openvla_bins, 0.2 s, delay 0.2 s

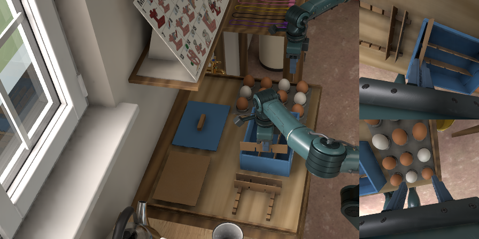R 410 -198 1870, 11 68 72, 27 -72 64, 53. L 277 87 1675, 12 69 72, 19 -73 66, 2. Base. Camera 1428, -11 -68 -72

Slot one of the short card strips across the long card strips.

128 128 128 128 128 128 124 139 102 151 128 123 121 1 128 128 128
